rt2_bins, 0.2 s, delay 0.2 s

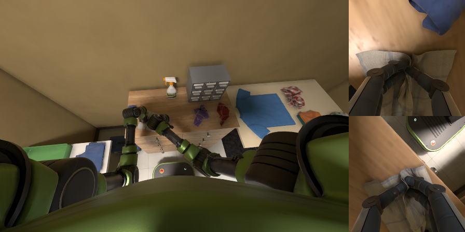R 433 42 178, 0 0 -100, -77 63 0, 0, tips 0 -9 144, 12 4 146, -12 3 146. L 511 195 178, 1 0 -100, 88 -47 1, 0, tips 0 7 145, 12 -6 147, -12 -8 147. Base. Camera 95 -4 1015, 46 -4 -89, -8 -100 0

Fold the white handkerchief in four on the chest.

0 129 128 133 128 128 130 255 128 128 128 128 128 128 128 128 128 129 127 133 128 130 128 255 128 128 128 128 128 128 128 128 128 128 128 128
